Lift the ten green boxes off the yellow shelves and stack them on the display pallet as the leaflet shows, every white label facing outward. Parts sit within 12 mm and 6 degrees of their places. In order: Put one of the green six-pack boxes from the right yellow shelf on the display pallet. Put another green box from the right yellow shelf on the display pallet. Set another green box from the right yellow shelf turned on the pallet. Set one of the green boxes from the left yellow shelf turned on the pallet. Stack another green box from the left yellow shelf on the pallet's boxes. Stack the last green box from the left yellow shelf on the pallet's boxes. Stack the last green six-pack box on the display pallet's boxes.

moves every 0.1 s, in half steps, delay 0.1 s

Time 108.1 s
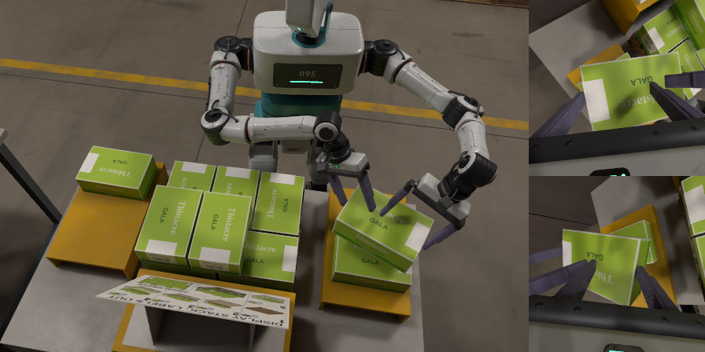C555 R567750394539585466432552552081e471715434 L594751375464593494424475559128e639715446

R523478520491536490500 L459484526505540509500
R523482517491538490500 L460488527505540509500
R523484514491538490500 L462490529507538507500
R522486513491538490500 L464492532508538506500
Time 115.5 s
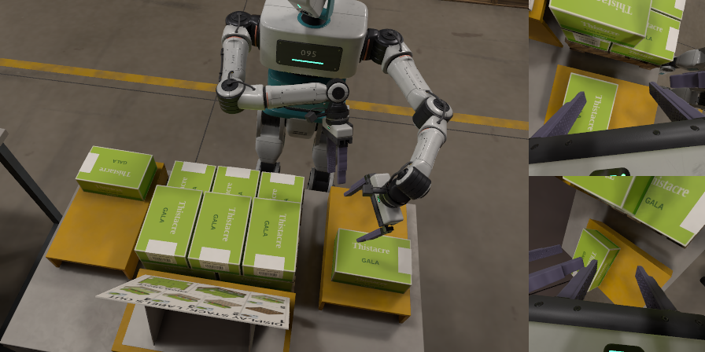C555 R558766427508585448479553583077e478718466 L567766392468593517478475594126e620718447

R501490465497470511500 L536492474500470500500
R499494460497468511500 L537496472500468500500
R501496459494466511500 L537498472500468500500
R501496459491466511500 L537498475500466500500
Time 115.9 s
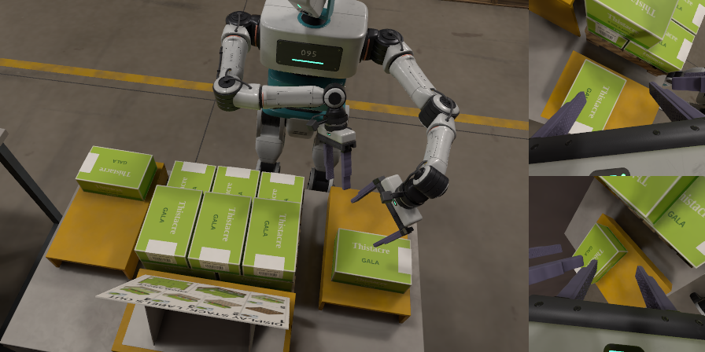C555 R558764419512584448457552574077e476716467 L575764387465593510458475587126e624717449

R502498458491468511500 L535498477500466500500
R504498456492468509500 L537500478500468500500
R504498456492468509500 L537500478500468500500
R504498456490466509500 L537500481500468500500
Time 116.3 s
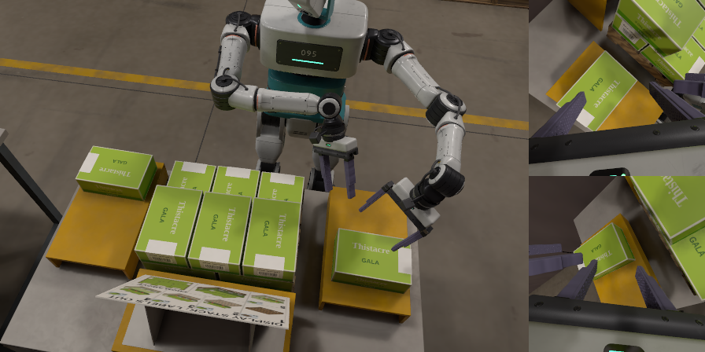C555 R558763409519582447436552557077e474716467 L583764381463593501437475574126e630717451

R504498453488466508500 L537500481500468500500
R506502452490468506500 L535502482500468500500
R507506451490468506500 L532506482500466500500
R508508452488468508500 L534510484500466500500
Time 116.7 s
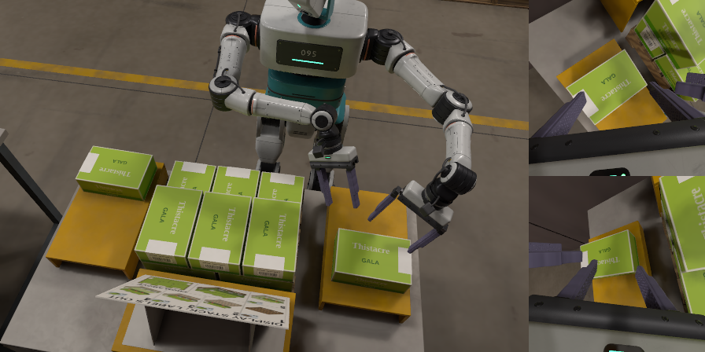C555 R560763399527580446421551535077e473716467 L590764377464593492421475556126e635717453

R510512451487468506500 L534514484499468499500
R511522450487466504500 L532522485500468500500
R511532450487466504500 L529534488500468500500
R513552454489470502500 L529554488500470500500
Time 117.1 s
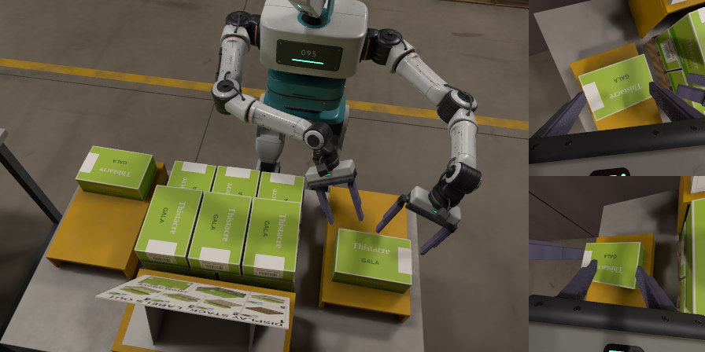C555 R562767388537577448413549510077e475720467 L597768374468593483409475534126e640719456

R512568460489474502500 L525570489500474500500
R507574472491482502500 L516574494500484500500
R502566487 L506564498499492501500
R501540499 L501538499
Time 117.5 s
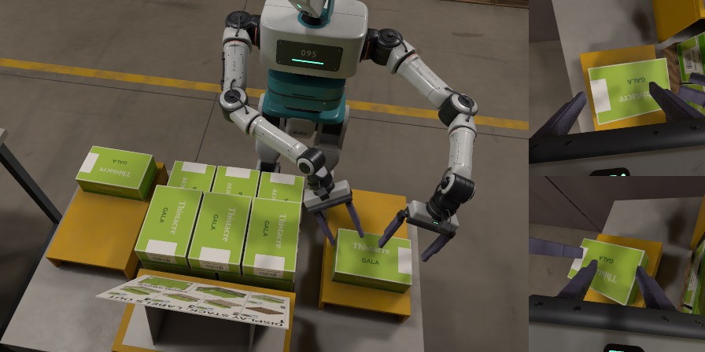C555 R564781381544574449412547492077e479729467 L602783372471593478405475519126e643725458

L500512500
R500500500500500500500
R500500500
hold
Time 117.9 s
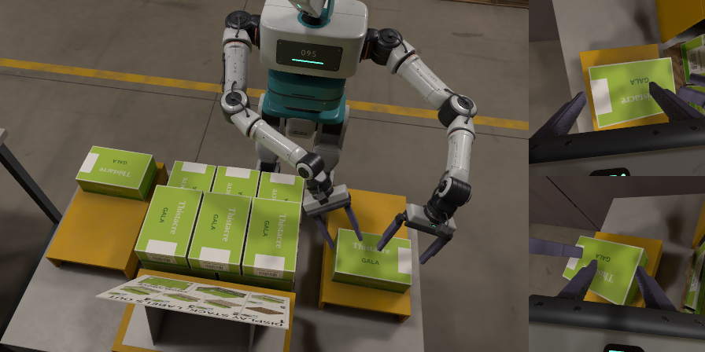C555 R564785381544574449412547492077e480731468 L602786372471593477405474519126e644727459

R500504500 L500504500
R499524501 L499522499
R500544500 L499544499501502499500
R503548497500502500500 L496548498
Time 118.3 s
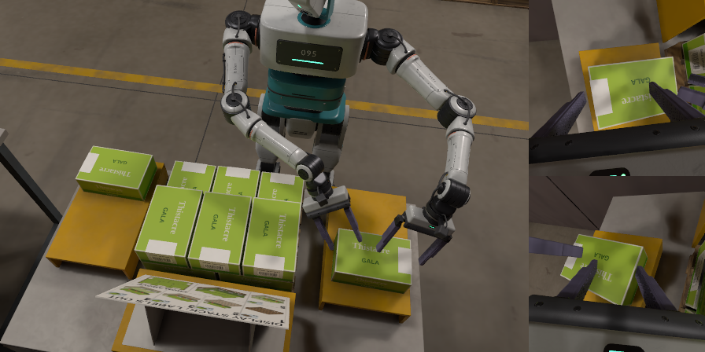C555 R564787381544574449412547492077e480732468 L602788372471593477405474519126e644728459

R507540499 L492540500
R518518500500500497500 L480520502499500501500
R528500502499500496500 L471504507501500504500
R531490502499500493500 L466496507501500507500
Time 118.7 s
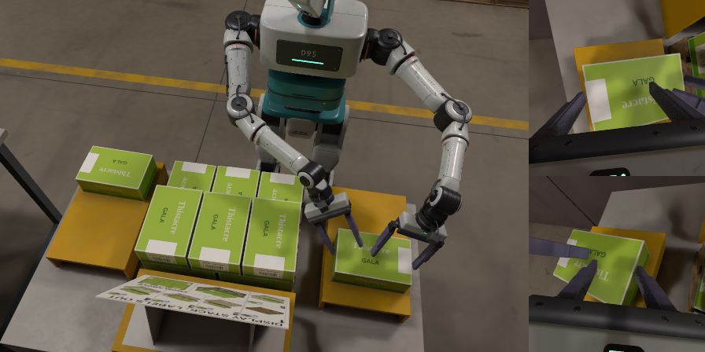C555 R566794381545574449413548493077e484737469 L599796372470593478405474519127e642731458

R538482506499496490500 L461490508501502510500
R541464507 L458472508
R541442507496494490500 L459450505
R539414511 L459420505
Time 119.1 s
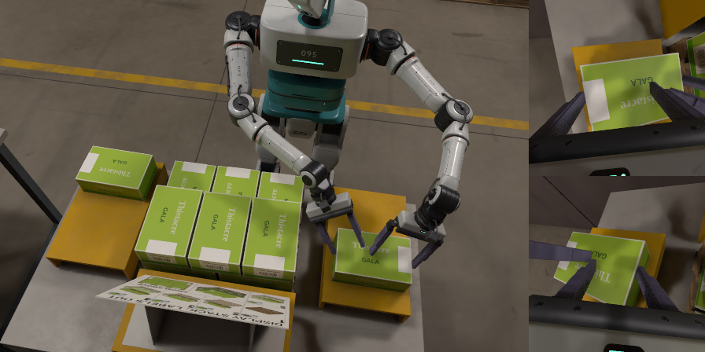C555 R567792380543575449412548495081e485736469 L598794372471593478405475518128e643731459

R536398513 L456404510501504513500
R530388516495494486506 L451392514
R521384521495492486500 L445390520
R511386530 L435390526
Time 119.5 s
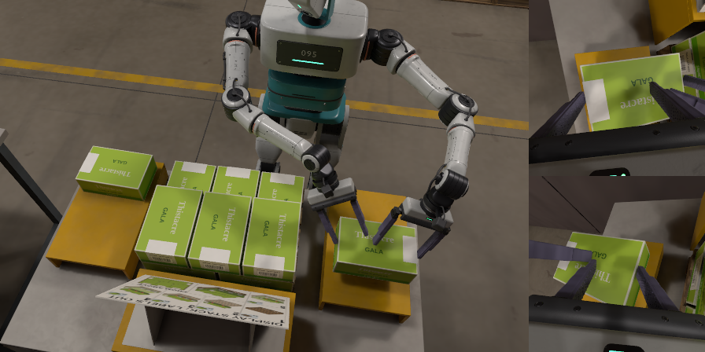C555 R565774381543574449412547495081e481727467 L597776374471593478405475518128e643724458

R502392536 L426394534
R490402543 L417404545
R480410550496490487500 L409414551
R470426556e420478518 L400428557
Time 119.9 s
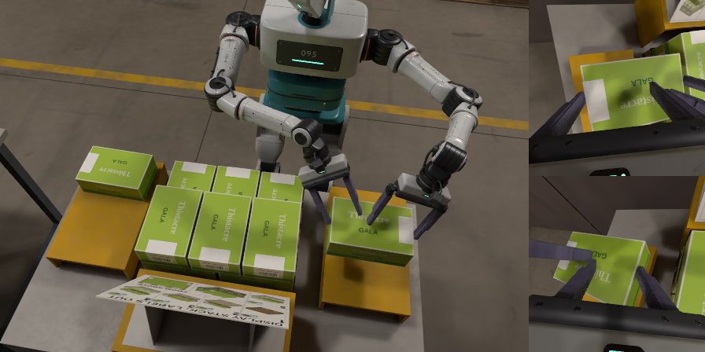C555 R556755388543574449412547494081e470717467 L588757380471593478405475518128e643717458

R463438560 L394440562499504511500
R458452564 L390454569
R454464565 L388464570
R451472565496490487500 L387474571501504513500e479486489
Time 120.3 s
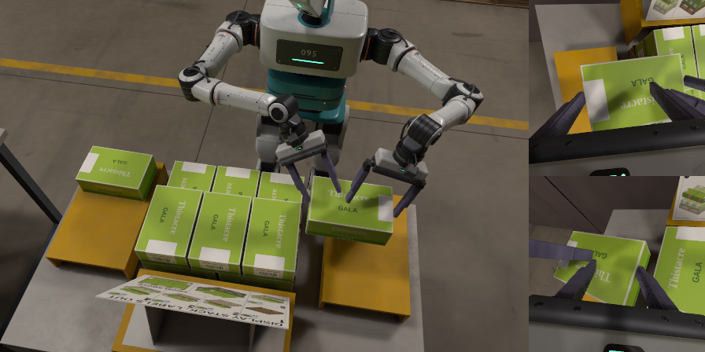C555 R541746400543574449412547493081e452712472 L573748392472593478405475518128e642713457

R449480567 L387480571501502513500e479492489
R449484567 L387486574e474494486
R449486567498492489500 L388488573e466492482
R449490567 L388490573e461498481
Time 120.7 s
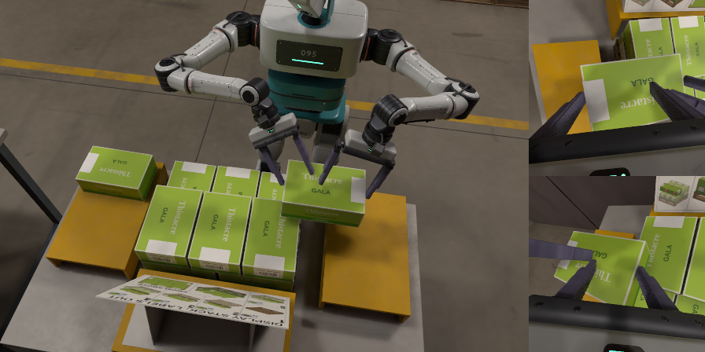C555 R523744413544574450412547492081e433714483 L555746405472593477405475517128e637710455

R448490565 L390488572501502513500e454498479
R448490565 L390490572e450490480
R447492564496492487500 L391492573501502513500e442492480
R447494564 L391492573e437494481
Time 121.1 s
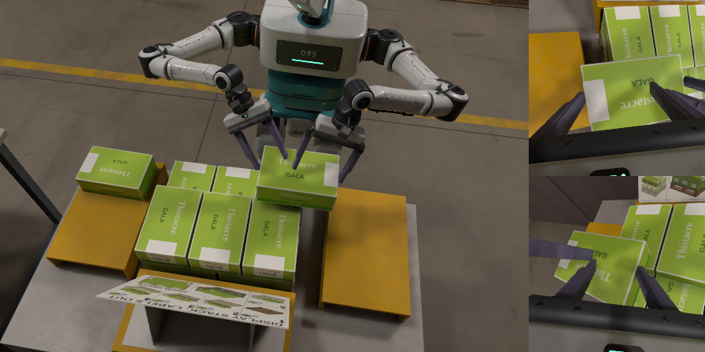C555 R505744426545574450412547492081e418716499 L537747419472593477404475516128e627708450

R448496562498492489500 L392494572501502513500e434492483
R459502556 L401500564
R473506545 L416504553
R499502525 L441500533
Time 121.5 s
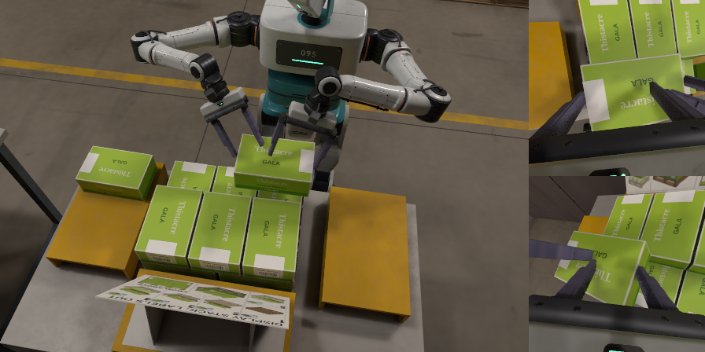C555 R489746438545574451413548491081e407718519 L521748431472593477404475516128e614705447

hold
R531492502
hold
hold
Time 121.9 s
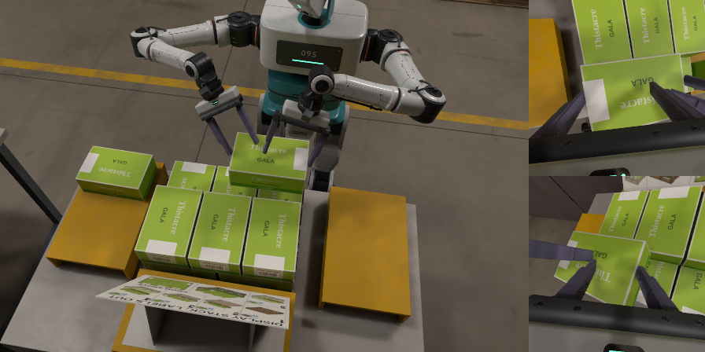C555 R486747440545574451412547491081e406718525 L519749433472593477404475516128e610705446

R530518503 L474512510
R532546503 L475540509
R534564502 L477558507501500513500
R533568498 L476564506
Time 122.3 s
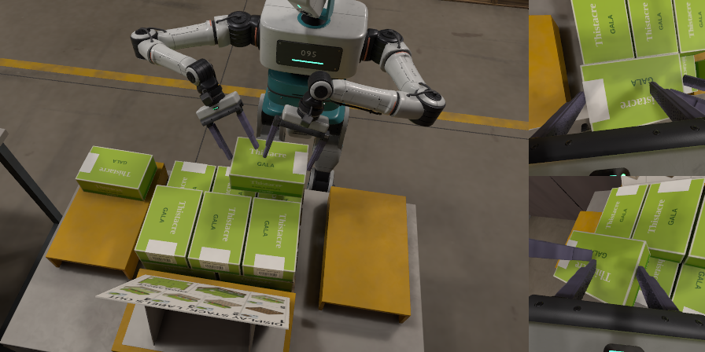C555 R486753440545574451412547491081e406720526 L519755433472593477404475516128e611708446

R531568496 L473564503
R532560493e500518500 L472558498
R533544495496494487500 L472542501
R531528499 L474526504
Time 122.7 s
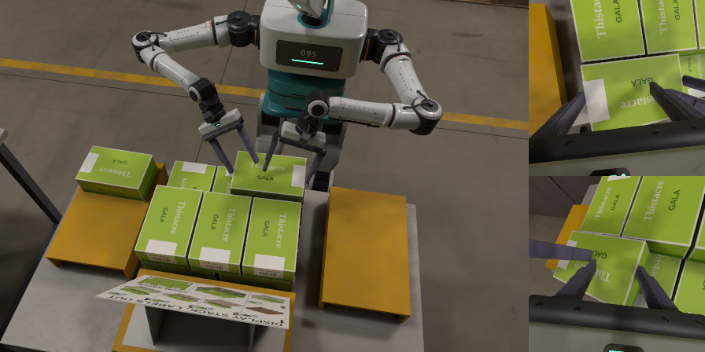C555 R486771438546574451413548491081e406724528 L519772432472593477404475515128e612716446

R523516501498494491500 L483512505501502510500
R511508501499496496500 L493502504501502504500
R500506500499498499500 L500496500500502503500
R493502498499498499500 L507496496499500501500
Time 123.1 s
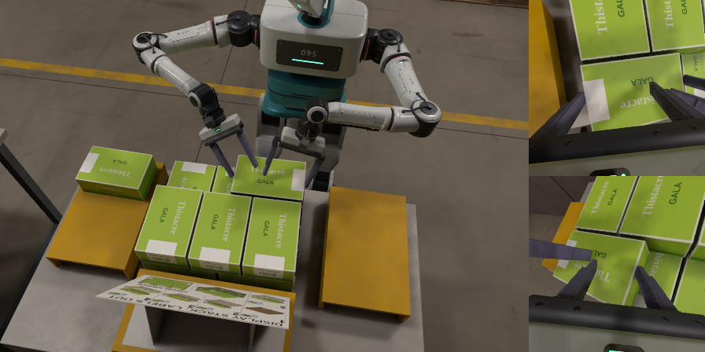C555 R486774438546574451412547490077e406726528 L519776432472593477404476516127e612719446

R492488500 L507484496
R494470500 L504472499
R499460501 L501460501
R500458500 L500460500
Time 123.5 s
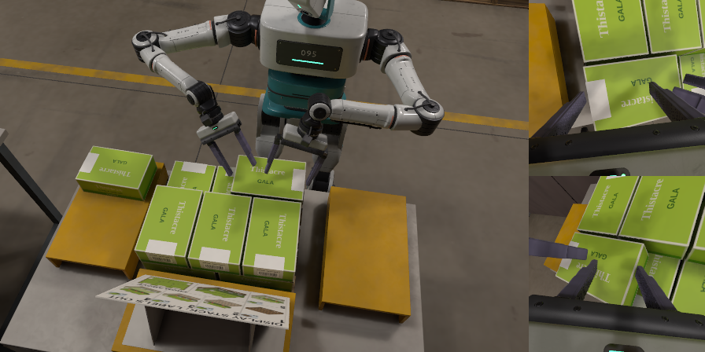C555 R485770438547574451413548489077e405725529 L520771432472593476405475516126e614718446

R500472500 L500476500
hold
hold
hold
B499500495
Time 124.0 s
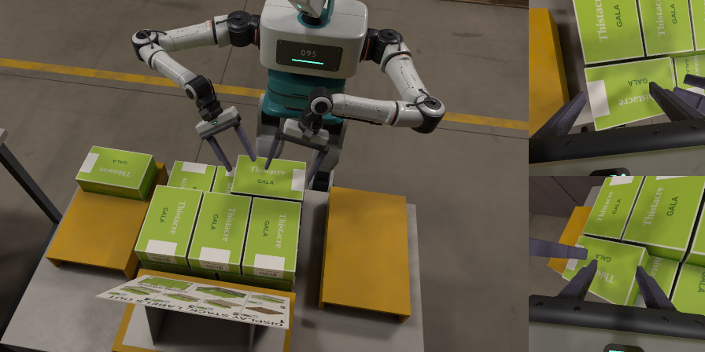C555 R485766438547574451413548489077e405724528 L520767431472593476405475516126e614715446

B495500482
B490500464
R498498504 L497498503 B486501449
B483501441
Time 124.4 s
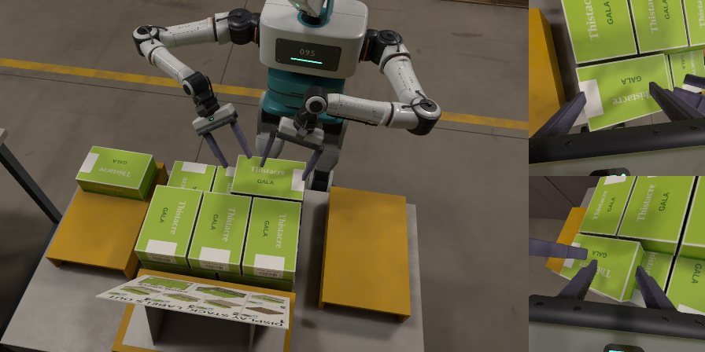C555 R480766443544574449412548494077e405724538 L514767435470593478406475521126e608715444

B483501441
R500500500 B485501448
B489500462
B494500480
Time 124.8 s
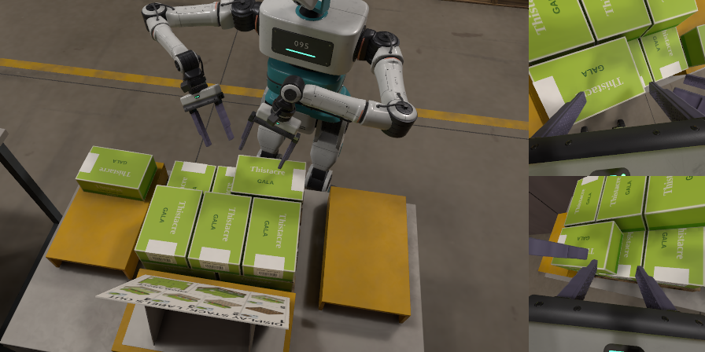C555 R465766463534574442413548509077e408724569 L497767449467593483410475537126e592715441

B504500490
R502500496501500501500 L503500497 B517500483
L499502496 B533499468
B545498453
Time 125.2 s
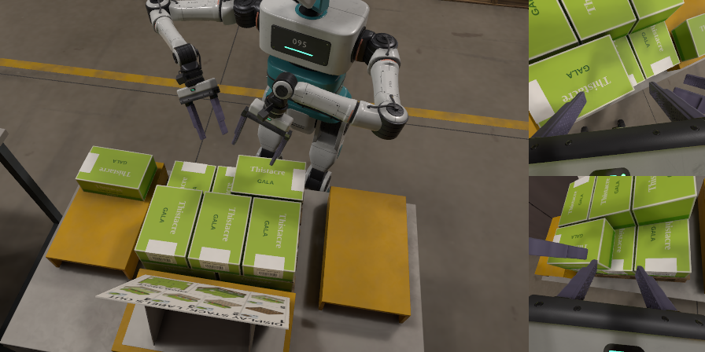C555 R460765467530574440413547514077e408724575 L491767450466593485413475542126e585715438

R494504500 B553497445
B554497443
B550498448
B540499458
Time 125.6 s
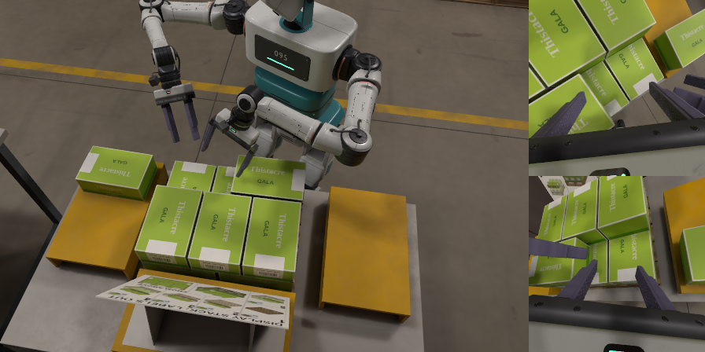C555 R435766462521574436416547528077e402724578 L464767441464593491420475555126e555715414

R503498500 B526499472
L503496503500500500500 B511499488
R504496502 L505496503
hold
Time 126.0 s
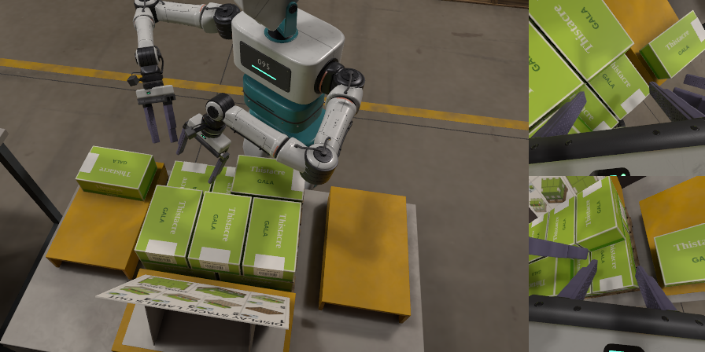C555 R421766461515574435419548535077e398724579 L448767438464593494425475562126e536715403

L501500499
hold
hold
hold
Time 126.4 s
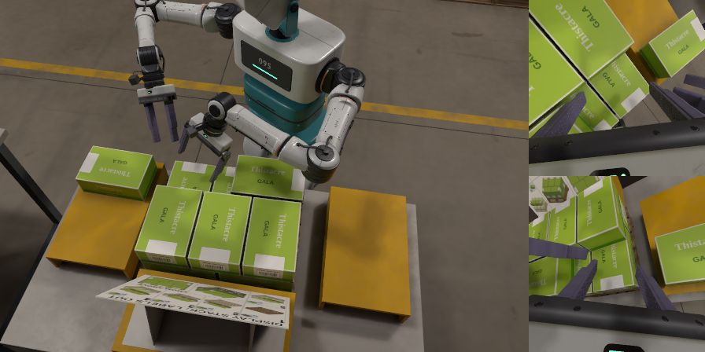C555 R422766461515574434419547535077e399724579 L449767438464593494425475562126e537715403

R476490500501496501505 L481490503504496502497
R449484500504492504513 L458482508507492502500
R422486500504490507500 L438484512511488503500
R408492499505488509521 L425490516512484505500
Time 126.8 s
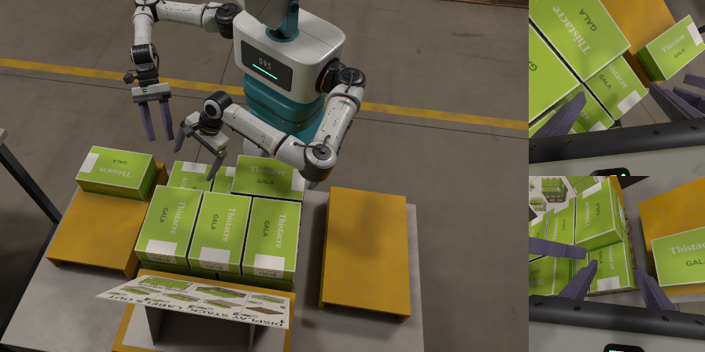C555 R417764461516575436417546533077e398723579 L445765439464593496424473559126e533714405

R400494498506486510500 L420494518514482506500
R398498500506486510511 L417496521515482508475
R398500500506486510500 L417498521515480508500
R397502498505486512509 L417500521514480509487
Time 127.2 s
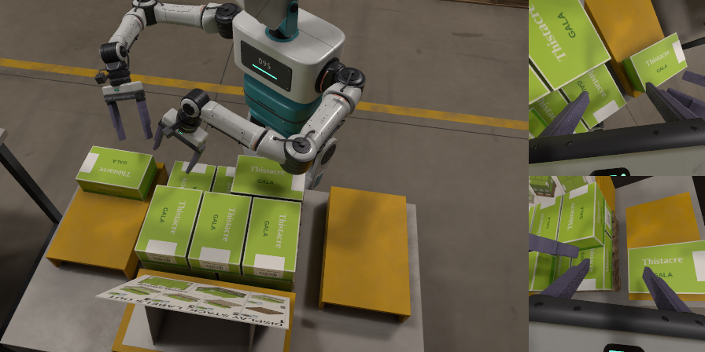C555 R395763461517579441412539526107e397723574 L428763442461592501418465545102e521715411

R397506498504486513500 L415504522512480511500
R400514498504486513508 L414510523513480512492
R402526499504486513500 L415524525513480512500
R406542500502488511504 L421540522511482512496
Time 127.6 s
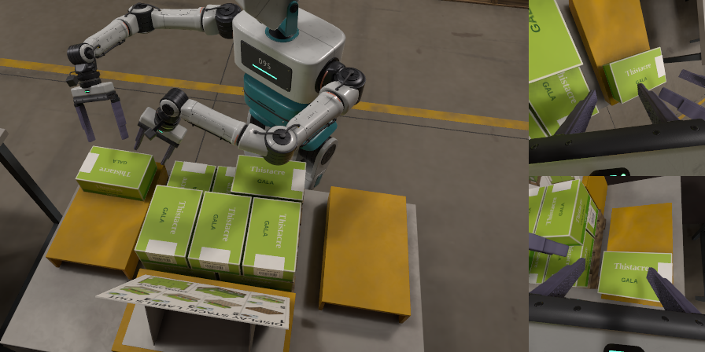C555 R373764461518582445406531516123e395724563 L409764447455589504415456528081e510717420

R423562501502490509500 L435560520509484510500
R442578501502494509500 L451576517507488507500
R465578499501496507500 L471576510502492506500
R484568501 L487566504
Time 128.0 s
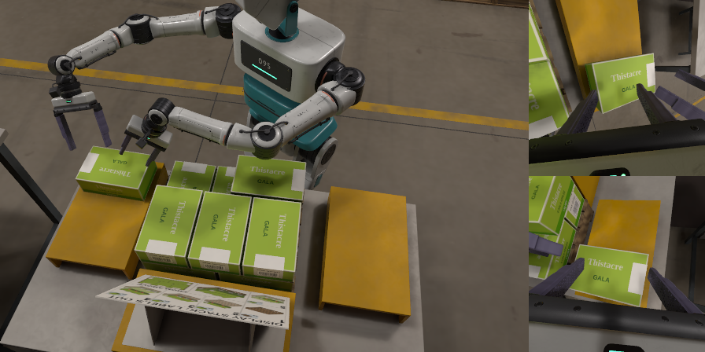C555 R357776461518584448404526509127e395727552 L395777452449586505415449514077e502725429

R496540501 L496538501
hold
hold
R500500500 L501500499
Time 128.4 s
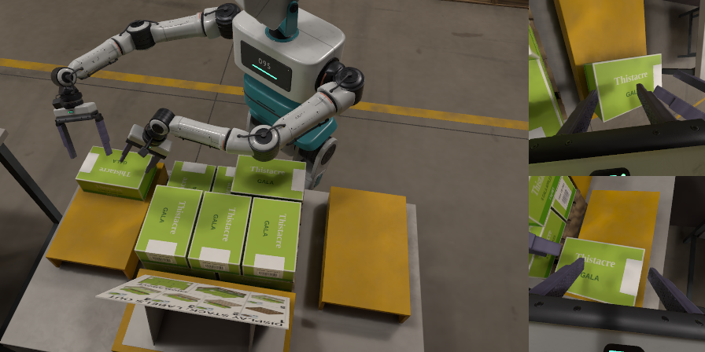C555 R355785461517584448403524508127e395730551 L393786453448585505416448513077e501729431

hold
hold
R500524500 L501524499
R503546500501502501500 L501546499
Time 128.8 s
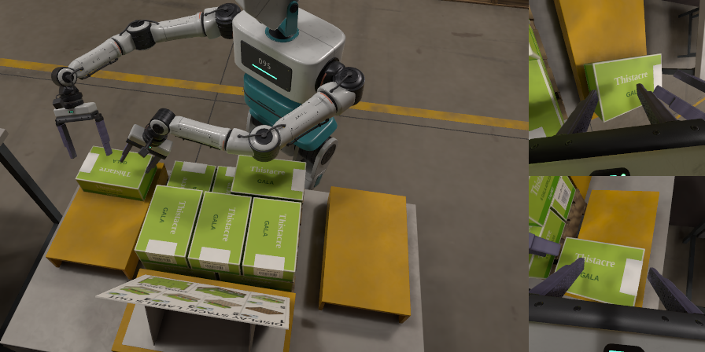C555 R355785461516584448403524508127e395730551 L393786452448585504416448513077e502729431

R504550499 L497550500
R509540498500500500500 L491540502
R519522497500500497500 L484520503501500501500
R529506493499498496500 L477500507503500503500
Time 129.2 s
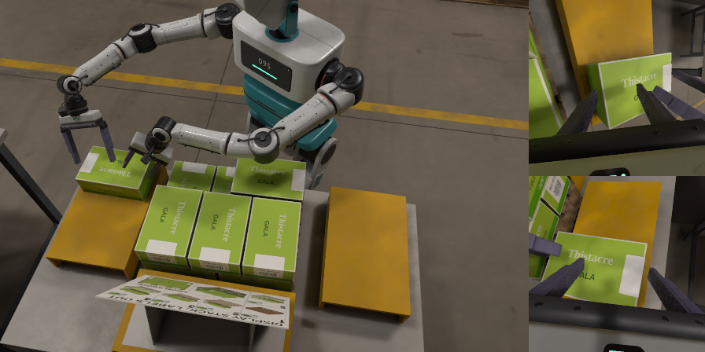C555 R356795461516584449403523509127e396734551 L393795452448585505416448513077e501734433

R532498493499498493500 L477488510502500506500
R534492493499496490500 L478482509502500509500
R536474489 L477462510502500511500
R534450484498494491500 L475438511
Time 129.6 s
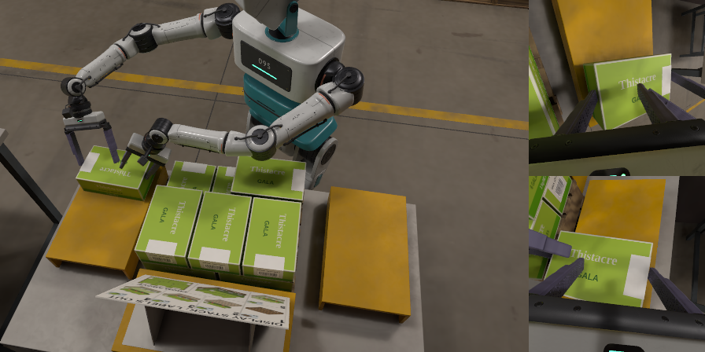C555 R359796461516584448404525509128e396734553 L391795453448585506416448512081e500734435

R535420482e493470493 L479412513
R539402484e493464495 L482394513
R545392484e495464497 L488382508502500514506
R552388483496492490500e496462496 L495380507
